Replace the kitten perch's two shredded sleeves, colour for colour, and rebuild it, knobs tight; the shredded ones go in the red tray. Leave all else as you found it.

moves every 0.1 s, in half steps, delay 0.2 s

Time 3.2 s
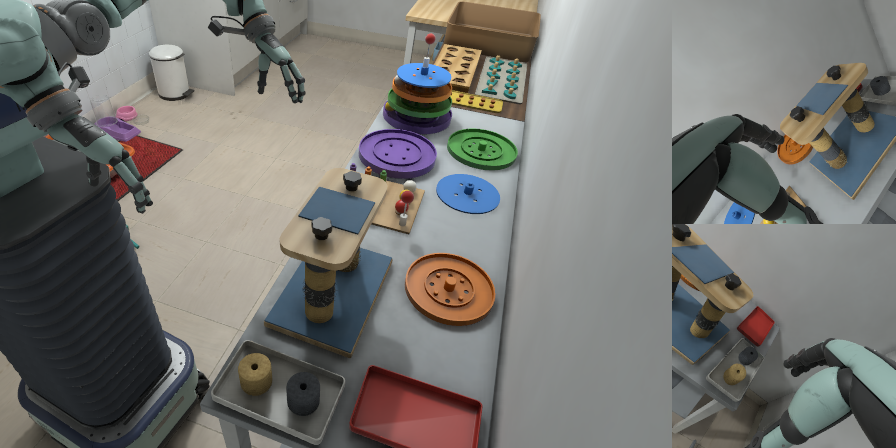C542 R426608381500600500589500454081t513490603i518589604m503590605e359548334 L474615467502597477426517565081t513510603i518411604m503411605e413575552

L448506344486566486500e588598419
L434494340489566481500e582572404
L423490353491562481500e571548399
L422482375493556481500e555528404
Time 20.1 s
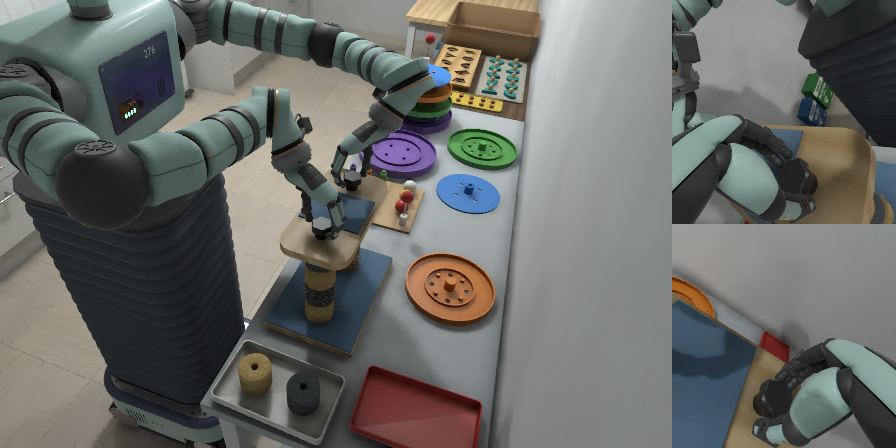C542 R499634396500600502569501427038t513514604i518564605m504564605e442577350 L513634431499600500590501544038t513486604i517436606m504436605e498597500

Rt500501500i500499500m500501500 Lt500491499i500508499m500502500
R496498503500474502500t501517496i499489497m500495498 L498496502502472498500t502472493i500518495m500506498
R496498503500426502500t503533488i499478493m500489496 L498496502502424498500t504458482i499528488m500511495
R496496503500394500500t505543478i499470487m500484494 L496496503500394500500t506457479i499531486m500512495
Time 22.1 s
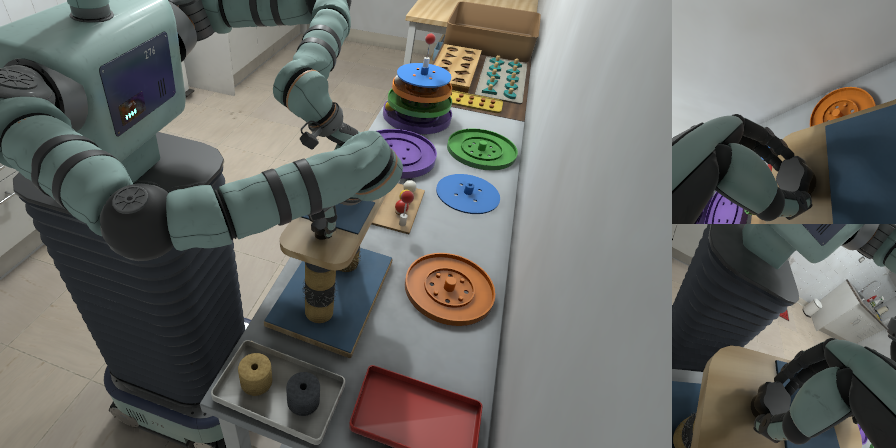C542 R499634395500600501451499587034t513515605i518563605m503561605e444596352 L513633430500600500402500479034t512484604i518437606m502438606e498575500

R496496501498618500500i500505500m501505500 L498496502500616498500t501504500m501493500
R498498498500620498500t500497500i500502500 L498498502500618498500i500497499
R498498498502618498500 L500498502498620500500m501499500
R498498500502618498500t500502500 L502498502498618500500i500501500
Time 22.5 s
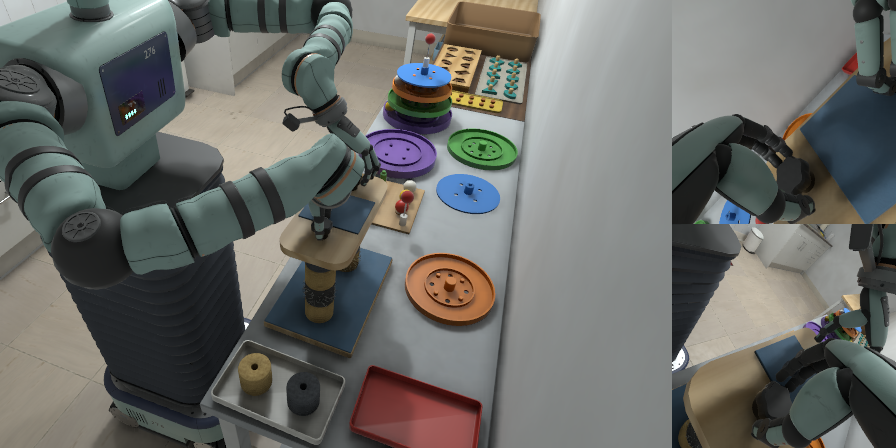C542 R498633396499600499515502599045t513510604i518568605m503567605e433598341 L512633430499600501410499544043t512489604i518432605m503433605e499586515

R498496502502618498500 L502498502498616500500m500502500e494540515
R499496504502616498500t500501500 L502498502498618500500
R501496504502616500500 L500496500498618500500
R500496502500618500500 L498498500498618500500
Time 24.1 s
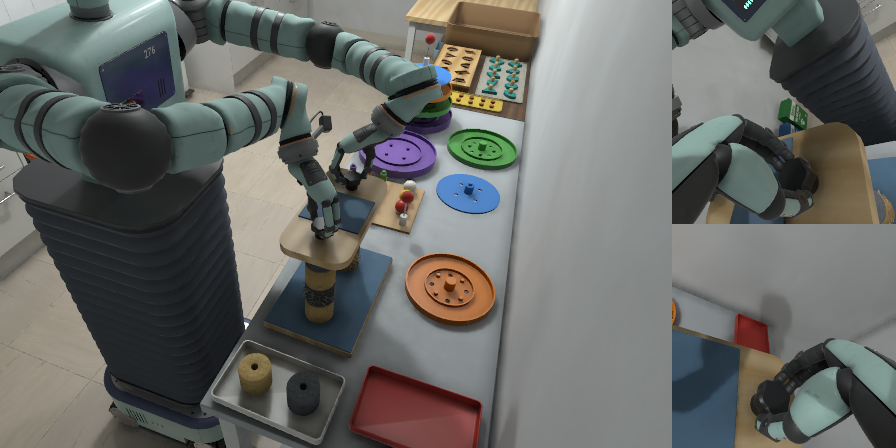C542 R499633395500600500553500415030t513519604i518562606m503560605e446572355 L513633431500600500597501526030t513483604i518440605m503441604e497595494

R496498503502394502500t506540480m501484494 L496496501500394498500t504463484i499523491
R496498503500384498500t506537483i498472490m500485495 L496496501500384498500i499523491
R496498501500382498500t506531487i496477492m500487496 L496496503498382500500t504465486i498521492m500509497
R496498501500380500500t506524492i497482495m501490497 L498496502498382500500t505472490i497516495m500507498
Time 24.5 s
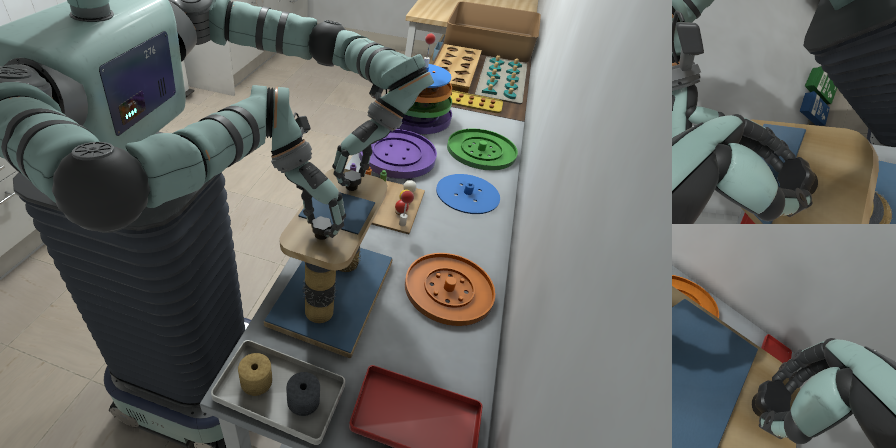C542 R499634396499600501586501448027t510520604i521560605m503560605e438581345 L513633431501600501574499567029t512483604i519441605m504441604e499598507

R496498499500380500500t504516496i500486497m502493498 L498498500498382500500t506480494i498511497m500504498
R496498501502382500500t503511498i499490498m502495499 L496498501500384500500t506486497i498507498m500502499
R496498503502382500500t502507498i499491498m501496499 L496498503500384500500t505489498i499505499m500501500
R496498503502382500500t502506499i499493499 L496498503500382500500i499507499m500503500
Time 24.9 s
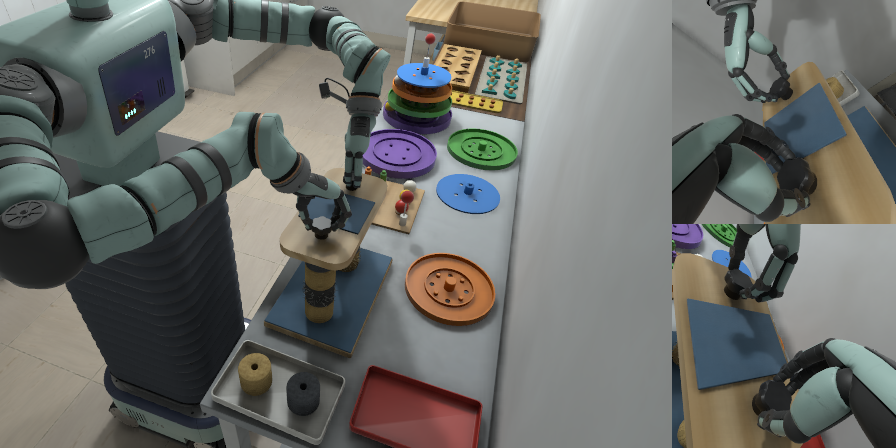C542 R499633395499600499594501535028t513520604i518562606m502560605e425590335 L513633430500600501494499600029t511483604i518441605m503440604e498596524

R496498503502382500500t501508498i499492498 L496498501500382500500t504482496i499513497m501506499
R496498503502382502500t502516496i499487497m501493498 L496498501500382500500t505470489i499522493m501511497
R496498503500382502500t501508499i500494499m501497499 L496498501502382500500t502484496i499511497m500505498
R494498503500382500500t500501500i500501500m500501500 L496498501504382499500t500501500i500499500m499500500
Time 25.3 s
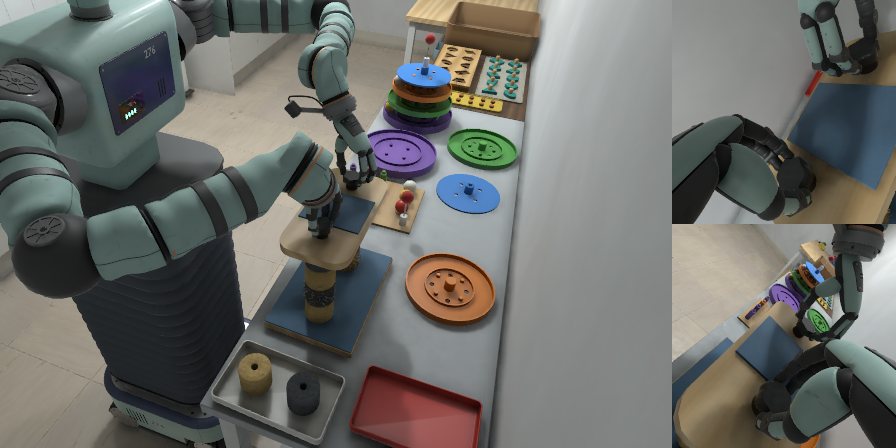C542 R499633395500600499532501595030t513518604i518561605m503560605e430596339 L513633431499600500419499559030t513482604i518439605m503439605e499586519

R494496503500408500500t500499500i500502500m500502500 L496496503504408497500t500502500m500499500
R496496501500456500500t500499500i500503500m500503500 L496496503504454497500t500503500i500498500m500498500
R496498503498516500500t499499500i500503500m500503500 L496496503502514500500t500503500i500498500m500498500
R497498505496572501500t499498500i500504500m500503500 L496496503500574502500t500503500i500497500m500497500
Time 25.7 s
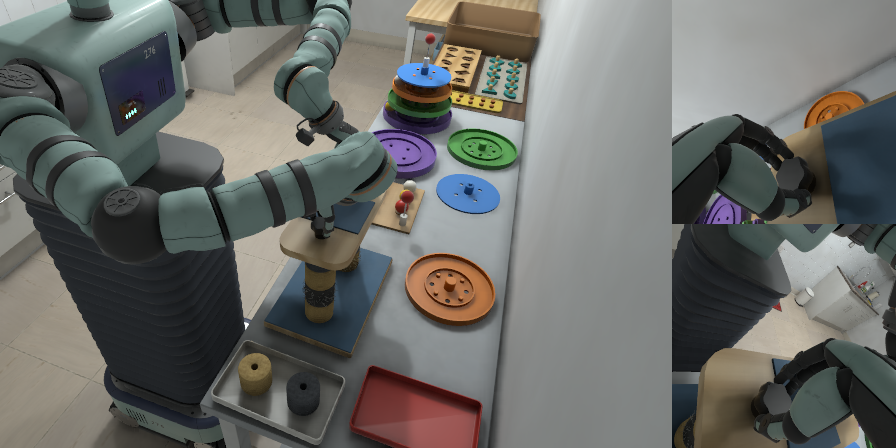C542 R499633395500600501450499587033t514516605i518562605m503561605e445595353 L513633430500600499402500478033t512483604i518437605m503438605e497573498

R498496502498606500500t500495500i500505500m500505500 L497498505500608500500t500505500i500495500m501495500
R498496502500618498500t500496500 L499498504500616498500
R498496500500620498500i500502500m501503500 L500496502500618498500i500498500m501498500
R498498498500618500500 L500496502500618500500
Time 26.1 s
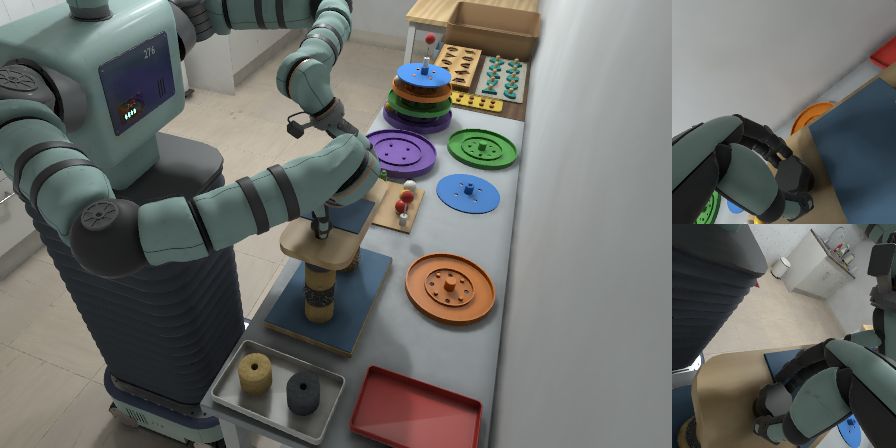C542 R498633396500600499493501600039t513514605i518566605m503565605e437597344 L512633430499600500403499523039t512486604i518434605m503434605e499581510

R498498500502618500500 L502498502498618500500i500501500
R498496502502618498500 L502498502498618500500
R499496504502616498500 L502496502498618500500e498542486
R500496502500616498500 L502496502498618500500
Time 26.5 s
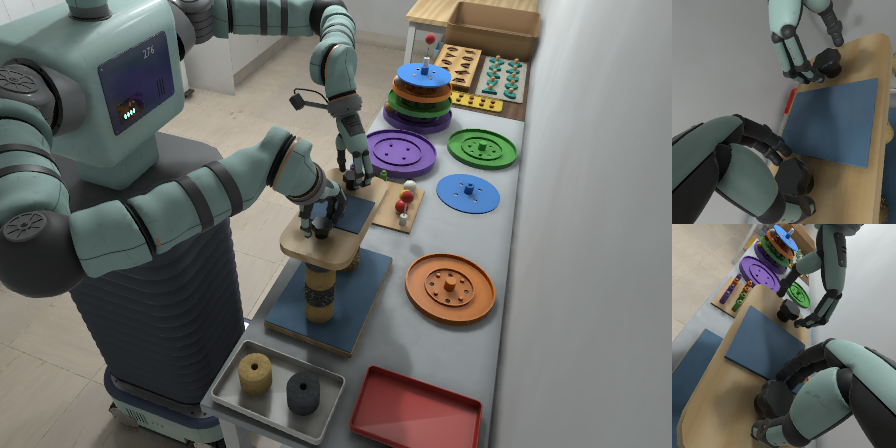C542 R498634395499600499581502559044t513511605i518568605m504567605e424589334 L512633431500600502467498594044t512489604i518432605m504432605e498593525

R500496500500620498500 L500498500498618500500
R500496500500620498500 L498498500498618500500
R500496500500618500500t500506500i500495500m500495500 L496496501500618500500t501495500i500505500m500505500
R498496500498618500500 L496496501500618500500m500510500
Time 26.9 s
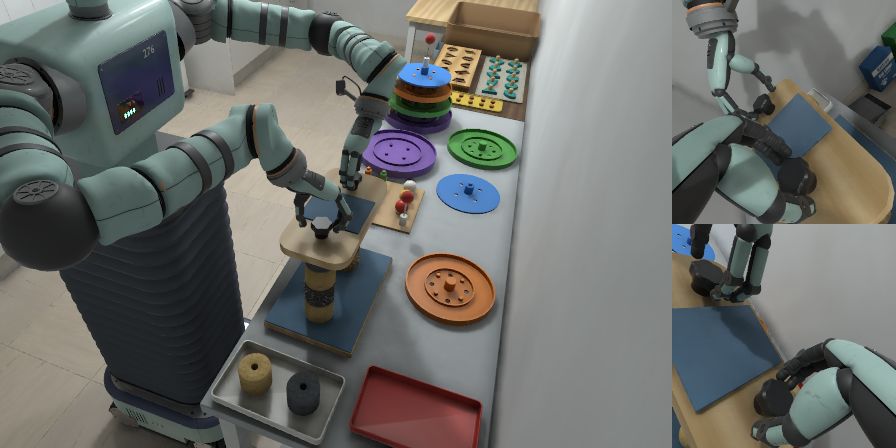C542 R498633396499600500599501485044t513511605i518568605m504567605e431584339 L513633431500600501543499590044t512489604i518432605m504432605e498598517

R496494501496592501500i500495500m500495500 L496496499500592498500i500505500m500505500
R498494502496544501500t500505500i500495500m500495500 L496496501502544498500t500496500i500505500m500504500
Rt500505500i500495500m500495500 Li500505500m500503500
R496496501t501509498i500494499m500498499 L496496501502502498500t500493499i499505499m500502499
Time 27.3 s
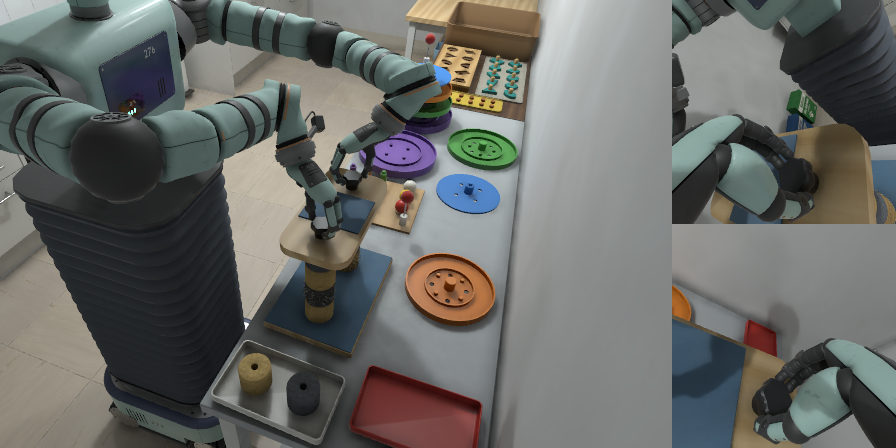C542 R499633395500600500554500416034t513516605i518563605m504562605e445571355 L513633430499600499596501527034t513485604i518438605m504439605e497595494

R496498503500474500500t503526491i499483495m500492497 L496496501500474498500t502475493i499515496m500507498
R496498503500426500500t505540482i499473490m500487495 L496496503502426500500t504460482i499525490m500512495
R496496503502394500500t505541479i499471488m500486494 L496496503502392500500t506457479i499527489m500513495
R496496501502384500500t505542478i499469487m501483494 L496496503500382500500t507456478i499529488m500515495
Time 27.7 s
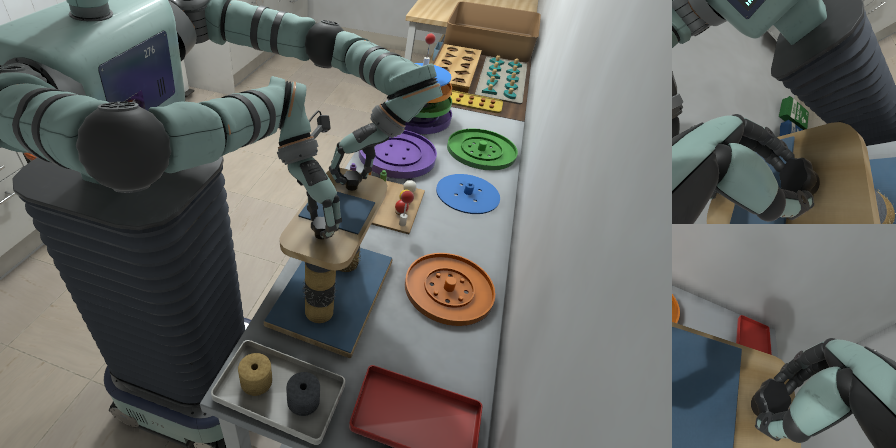C542 R499633396500600500560500420030t513519604i518562605m504561605e445573354 L513633430500600500594500533030t512484604i518440605m504441604e498595496

R496496503500382500500t506539480i498471488m501484494 L496496503498382498500t508457479i498528489
R496496503500382500500t505535485i499474491m501486496 L496496503498382498500t509461483i497524491m501513496
R496496503500382500500t504528489i499479494m501489497 L496496503498382500500t508467488i499520494m501510497
R496496503500382500500t504521493i498484496m500491498e480534489 L496498503498384500500t507474492i500516496m501507498
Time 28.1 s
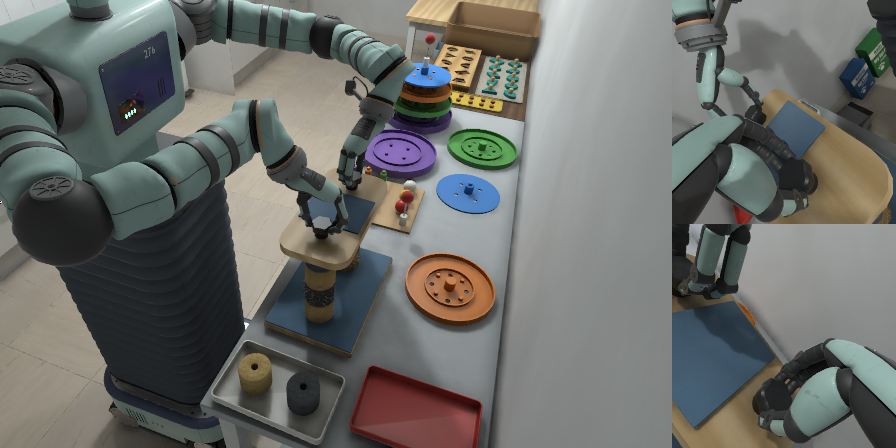C542 R499633395499600500600501491028t512520604i518561605m503561605e430586338 L513633430501600501538498593027t509482604i518441605m503443604e498598518

R496496503502382500500t504516496i497488497m500493498 L494498503498384500500t507482496i498510498m500505499
R496496503502382500500t504511498i498490498m500495499 L494498503500384500500t507488498i499507498m500503499
R496496503502382500500t503510498i499491498 L494498501500382500500t506492499i499506499
R496498503500382500500t502510498 L494498501500380500500t505494499i499505499m501502499
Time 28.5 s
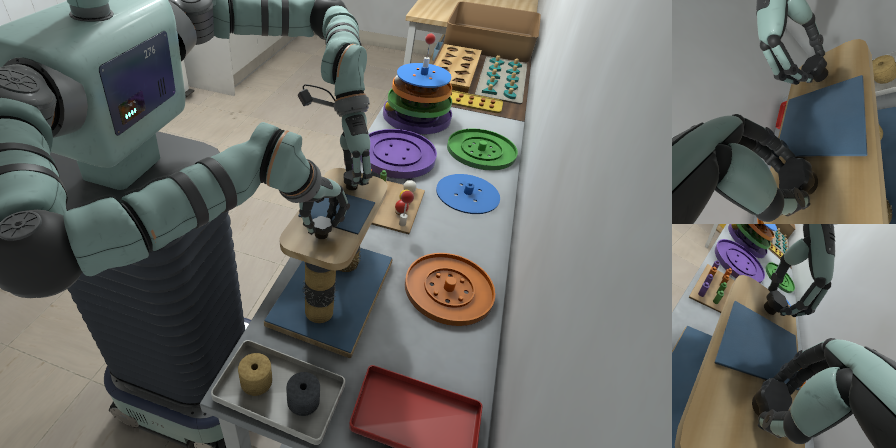C542 R499633395499600499562501579030t512519604i518562605m503561605e427595336 L513633431500600501443499582029t511482604i518440606m503441605e498588523

R494496503500380500500t501505499i500496499m500498499 L494498499502382500500t502497500i500503500m500501500
R494496503500380500500t499501500i500501500m500501500 L494498499502382500500t499500500i500501500m500500501
R494496503500408498500t499500500i500502500m500502500 L494496501504408497500t499501500i501500500m500499500
R496496503498456498500t499500499i500503500m500503500 L496494501504456497500t499501500i500499500
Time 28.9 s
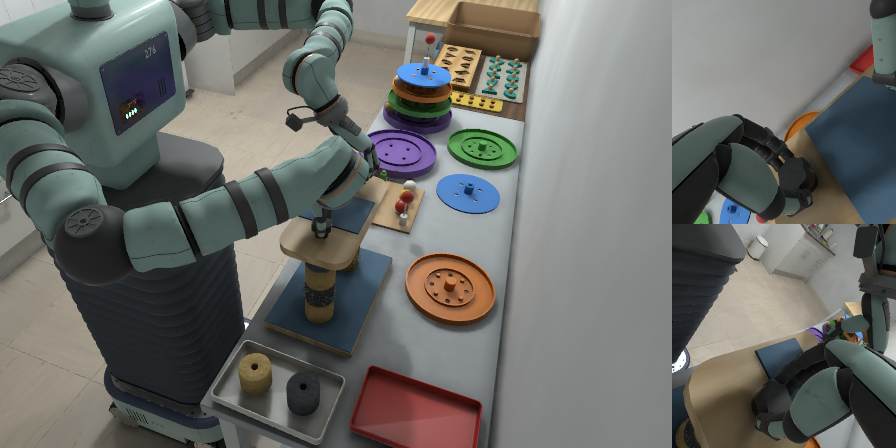C542 R499633395500600501477499597031t513517605i517561605m503560605e442596349 L513633431498600499400499507031t513483605i518438606m503440605e498576503

R496498503496514501500t499500499i500503500m500503500 L496496501502514498500t500502500i500498500m500499500
R497498505496572501500t499498500i500503500m500503500 L496498503500572500500t500503500i500498500m500499500
R496496503496606501500t500493500i500506500m500506500 L497498505500606500500t500507500i500493500m500493500
R498496500498616500500i500504500m500504500 L499496504500616500500t501505500m501493499
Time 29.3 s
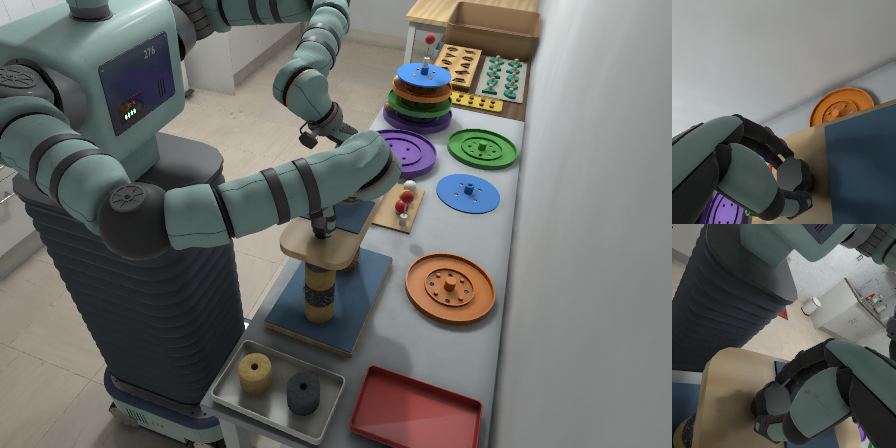C542 R499633396500600501463500593036t512515604i517564605m503563605e441596348 L513633430500600500400499492035t512484605i518436606m503437606e499577504

R498498498500620498500t501496500i500502500 L498496502500618500500i499497499m501495499
R498498498500618498500t501500500 L500498502498618498500i499501500m501499500
R498498500502618498500t500501500i500499500 L502498502498618498500i500502500m500501500
R498498502502618498500t500502500 L502498502498618500500
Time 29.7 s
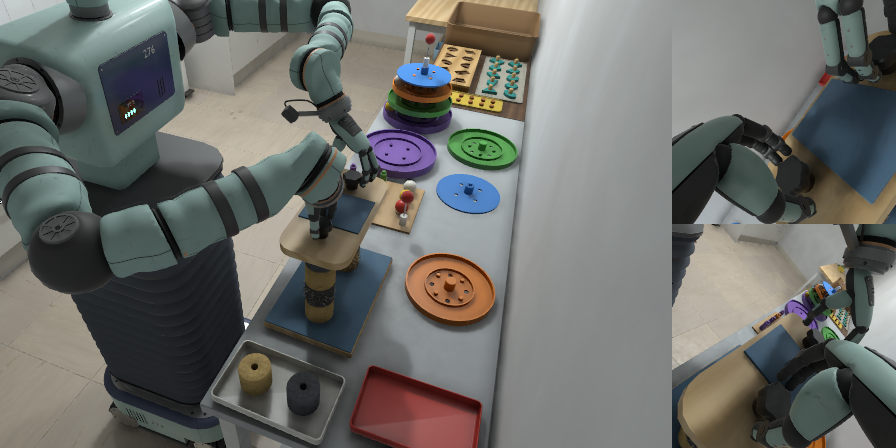C542 R498633396500600499538501593046t513509604i517568605m503567605e429596338 L512633431499600501422499563046t512489605i518430606m503431605e499587519

R499496504502616500500 L502496500498616502500t500499500m500501500
R498496502500616500500 L500496500498616500500
R500496500500618498500m501500500 L498498500498618500500
R500496500500618498500 L498498500500618500500
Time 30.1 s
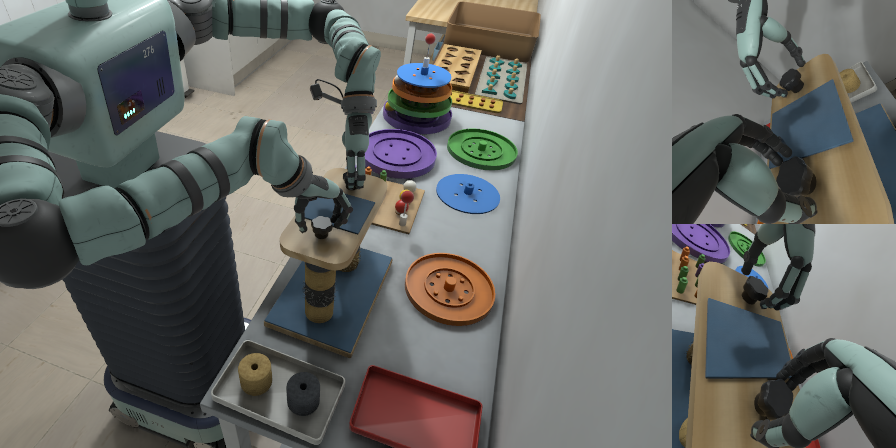C542 R498633396499600500596501530044t513511604i517568605m503567605e425588335 L513633431500600501500499600045t512490605i518432606m503432605e498594524

R498496500498620500500t500505500i500495500m500495500 L496496499500620500500t500495500i500505500m500505500
R498496500498620500500 L496496501500620500500
R498494500496592499500t500505500i500495500m500495500 L496496501500592498500t500495500i500505500m500505500
R498492500496544501500t500504500i500495500m500495500 L496496501501544496500t500496500i500506500m500505500
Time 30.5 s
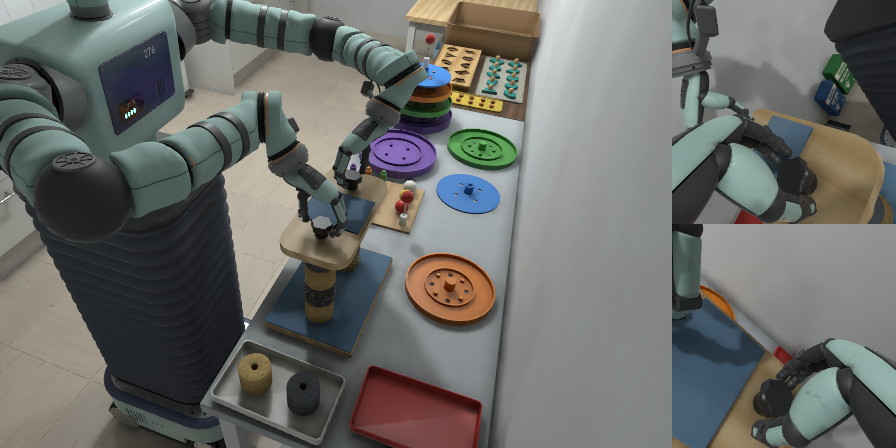C542 R499634396499600501576501435040t513513604i517565605m503565605e442575351 L513633431499600500584501553040t513487605i518434606m504434605e498596500

R496494503t500504500i500501500m500495500 Lt500501500m500505500
Rt500504500i500501500 Lt500496499i500504499m500501500
Rt501515497i500489498m500495499 Lt502478494i499514496m500505498
R496498503500474500500t502528490i499478494m501491496 L498496502500474500500t504461485i499523491m500510496
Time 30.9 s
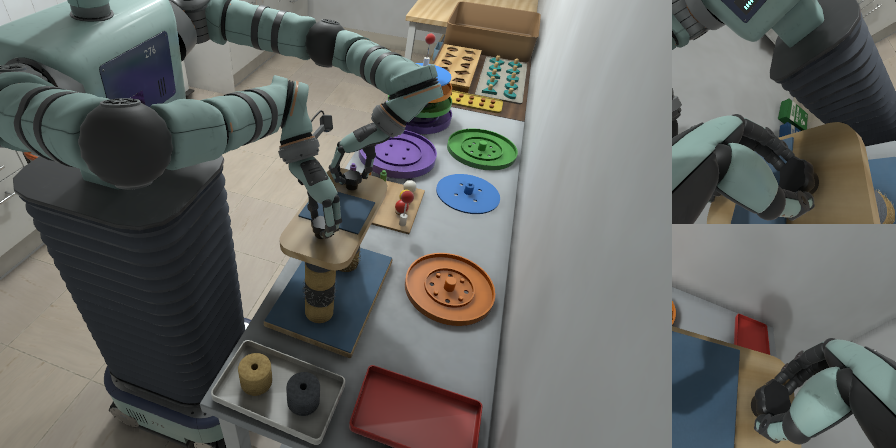C542 R499633395500600500553500415033t513517605i518564605m503561605e446571356 L513633430500600500597500525033t513486605i518440606m504440605e497594494

R496498503500426500500t503531488i499476493m501489496 L496496503500426500500t506455478i499528488m500513495
R496496503502394500500t503531487i499476492m501489496 L496496503500392500500t506457479
R496496501502384500500t503532487i500475492m501488496 L496496501500382500500t507457479i499529488m501514495
R496498501500380500500t503534485i500474491m501487495 L496496501500382500500t506461483i500526490m501512496
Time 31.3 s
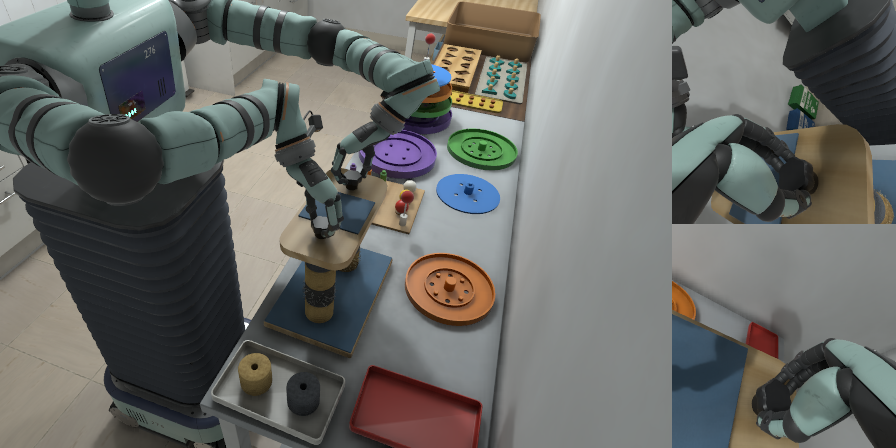C542 R499633396499600500573500431029t513520604i517562605m503560605e442576350 L513633431500600500587500549029t511482604i518441605m503442604e498596501

R496498503500380500500 L496496503498382500500t505467487i500522492m501509497
R496498503502382500500t503528489i498479493m501490496 L496496503498382500500t504474492i500517495m500506498
R496498503502382500500t504521493i497484496m500492498 L494496503498384500500t504482495i500512497m500504499
R496496503502382500500t504516495i497487497m500493498 L494498503500384500500t504487497i500509498m500502499
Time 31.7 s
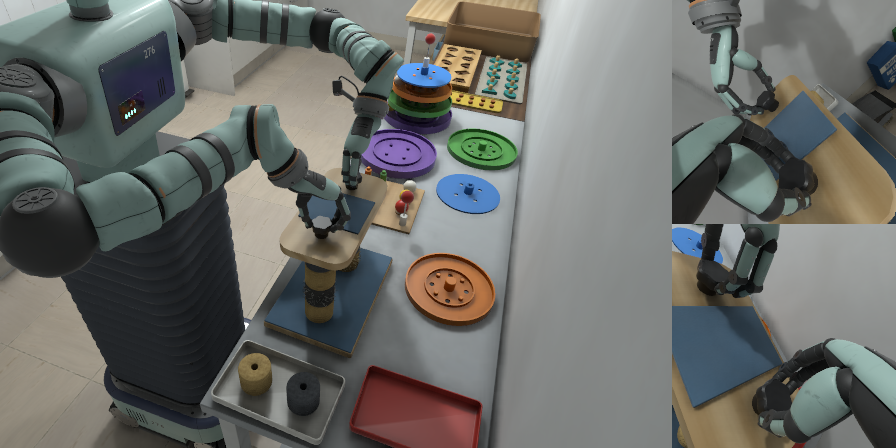C542 R499633395499600499597502524028t511521604i520561605m503561605e425589335 L513633430500600501505499600029t511483604i517441605m503442604e498593524

R496496503502382500500t504513497i498489498m500494499 L494498501500382500500t504490499i500507499m501502500
R496498503502382500500t504512497i499490498 L494498501500380498500t504492499i500507499
R496498503502382500500t503515496i499488497m501494498 L494498501500380498500t504486497i500511497m501505499
R494496503500382500500t501508498i500494499m501497499 L494498501500382500500t502493499i500506499m500503499
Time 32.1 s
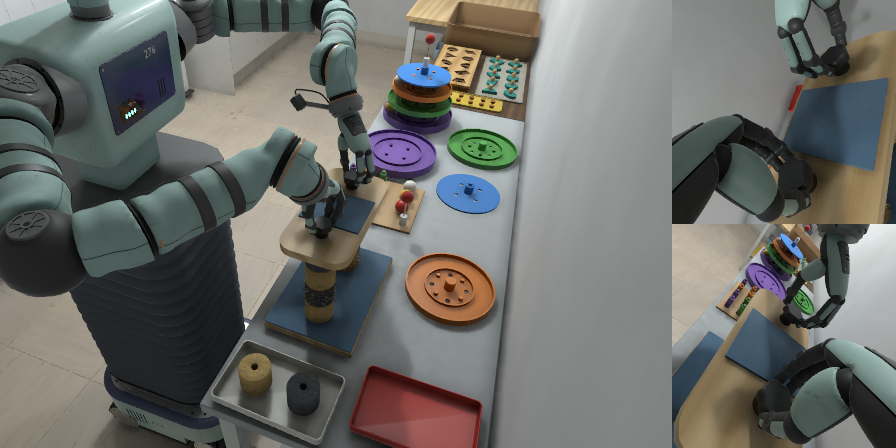C542 R499633395499600499543501590030t512519604i518562605m503560605e430595338 L513633431499600501426499567031t511483604i518439605m503440605e499584519

R494496503500382500500t499501500i500501500m500501500 L494498501502382500500t500501500i499500500m499501500
R494496503500408498500t499500500m500502500 L494496501502408498500i499499500m499499500
R496496503498454498500t499500500i500503500m500503500 L496496501501456496500t500502500i500499500m500498500
R496496503496514501500t499500500i500503500m500503500 L496496501502514498500t500502500i500499500m500498500
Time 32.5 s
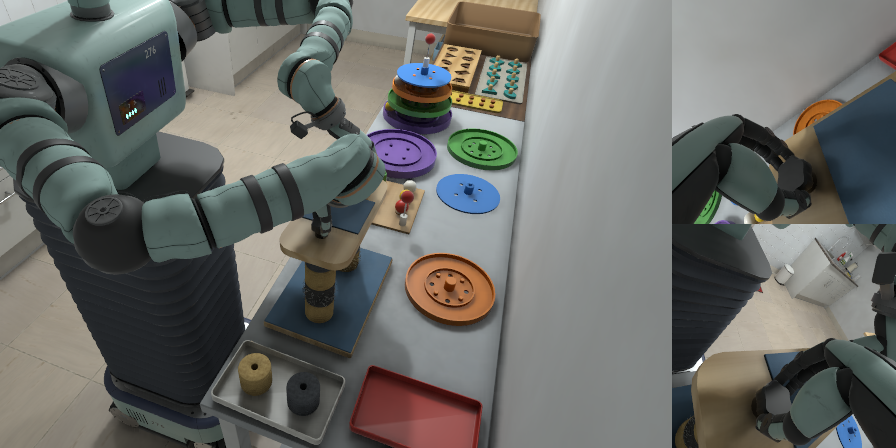C542 R499633396500600501459499591032t512516604i518561605m503560605e444595352 L513633430499600499401499487032t511483604i518438606m503439605e497572499

R497498505496572501500t500499500i500504500m500503500 L496498503502572502500t500503500i500498500m500498500
R498498502498606500500t500493500i500506500m500506500 L497498505500606502500t501506500i500495500m500495500
R498496500500618500500t501493500i500503500m500504500 L499496504498616498500t501504500i500495500m501494500
R498496500500620498500t501496500m501503500 L498496502498618498500t501503500i500497500m501496500
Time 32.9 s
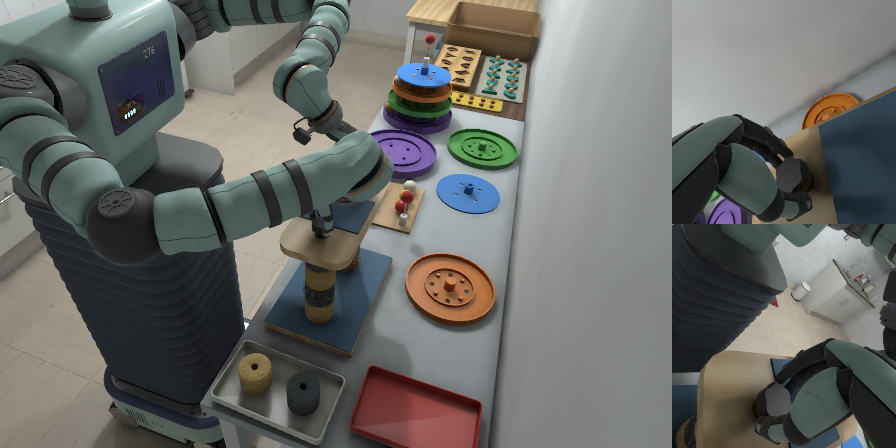C542 R498633396500600500482500598038t512514604i518565605m503564605e437596344 L512633430499600501401499513038t511486604i518435606m502436605e499579510

R498496500500618498500t501500500 L498498502500618498500t501501500m501500500
R498498500500618498500 L502498502498618500500t501500500i500501500
R498498502500618498500 L502496502498618500500
R498496502502616500500t500501500 L502496502498616500500
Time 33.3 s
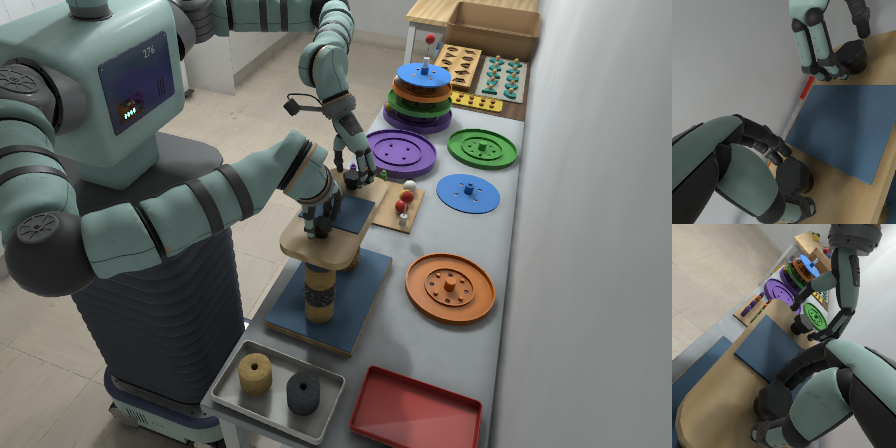C542 R498633395499600499566502575045t513510604i518568605m503568605e425591335 L512633431500600502448499585045t512489604i518431606m504431605e498589525

R500496502502618498500 L502496500498618500500
R500496502500618498500 L500498500498618500500
R500496500500618498500 L496498501498618500500
R498496500500618500500t500505500i500495500m500495500 L496496501500618500500t500495500i500505500m500505500
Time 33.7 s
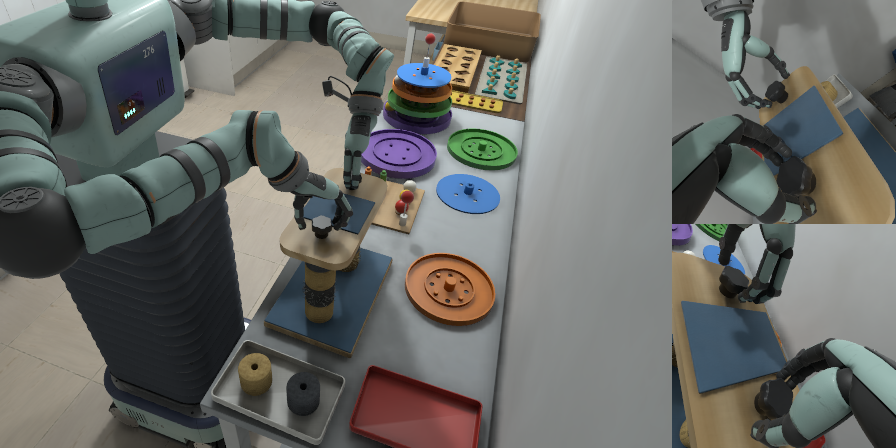C542 R498633396499600500600501496044t513511604i518568605m504568605e431583339 L513633431500600501533499594044t512489604i518432606m504432605e499596517

R498494500498618500500m500490500 L496496499500618500500
R498494500496592501500t500505500i500495500m500495500 L496496499500592498500t500495500i500505500m500505500
R496494503496544501500t500504500i500495500m500495500 L496496501501544496500t500496500i500506500m500505500
R496494503498512500500t500504500i500495500m500501500 Lt500499500i500502500m499500500
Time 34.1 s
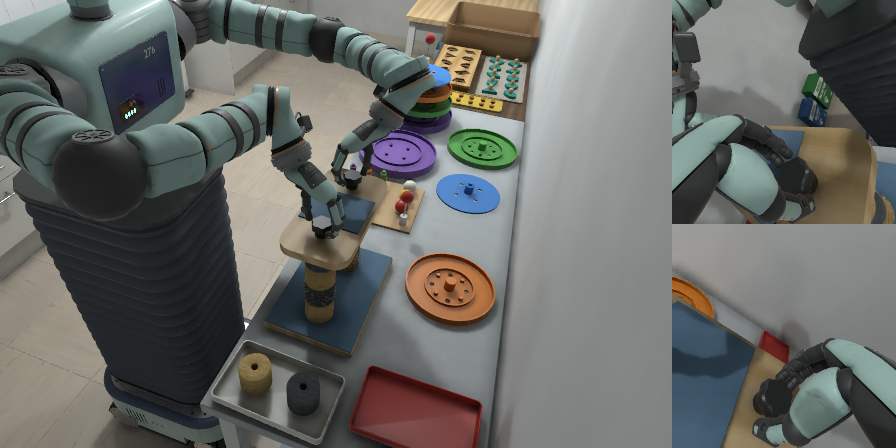C542 R499633396500600501568501427038t513514604i518565605m504564605e442574351 L513633431499600499590501544038t513486604i518436606m504436605e498595500

Rt500504500i500501500 Lt501488498i500508498m500503499
R496496503500472500500t500508499i500495499m500497499 L496496503502474500500t502473492i500517494m500507497
R496498503502426500500t502525492i499483495m500490497 L496496503502426500500t504460483i499526490m501513495
R496498501500394500500t504539482i499471490m500484495 L496496501500394500500t505460482
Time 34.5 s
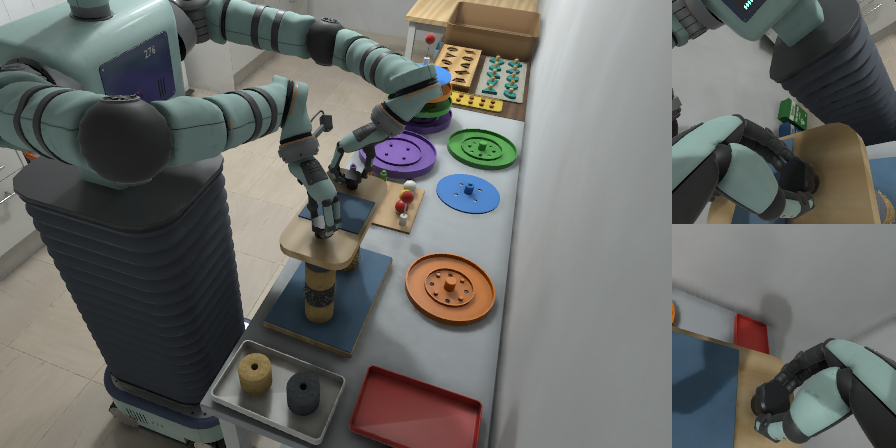C542 R499633396500600500555500417033t513517605i518563606m504562605e444572354 L513633430500600500596500528032t513484604i518440605m503440605e498594496

R496496501500384500500t505542478i499469488m501483494 L496496501498382500500t507458480i499527489m500512496
R496496501500382500500i500468487m501482494 L498496500498382500500t507459480m500511496
R496496501500380500500t505539480i500469488m501483494 L498496500500384500500t506462483i501525491m501510497
R496496503500380500500t504534484i499474491m501485495 L496496503500382500500t504468487i505521493m501507498
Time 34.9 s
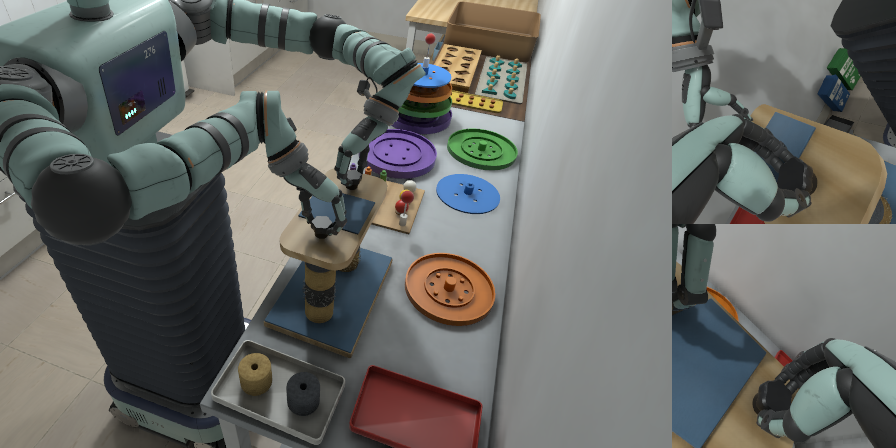C542 R499633396499600500598501479028t513521604i518562605m503561605e430585338 L513633431500600501548499588029t512482604i514440605m503442604e498596518

R496498503502382500500t503528489i500478494m501488496 L496496503498382500500t501475492i505516496m501504499
R496496501502384500500t501520493i501483496m501491497 L494496503498384500500t500484496i503512498m501502500
R496496503502382500500t501514496i499488497m501493498 L494496501500384500500t501489498i500507499m501501500
R496496503500380500500t500510498i500491499m501494499 L496498501500382500500t503494499i499506499m501501500
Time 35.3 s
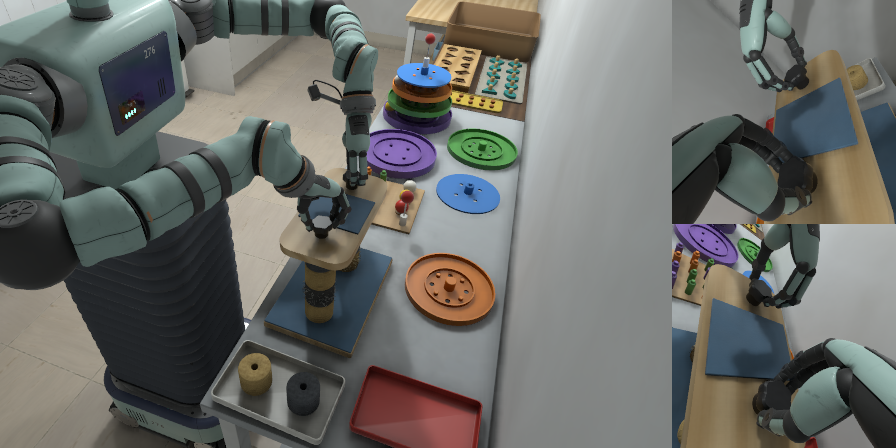C542 R499633395499600499584501555028t513520604i518561605m503560605e424589334 L513633431500600501472499596029t512482604i518440605m503441604e498589526

R496496503500380500500t500509498i500493499m501496499 L496498501500382500500t505495499i499505498
R494496503500382500500t500505499i500496499m500498499 L496496501502380500500t502497500i500503500m500501500
R494496503500382500500t500501500i500500499m499500500 L496496501504380499500t499500500i500501500m500501500
R496496503500408500500t501501500i500502500m500501500 L496496501504410497500t499501500i500500501m500499500
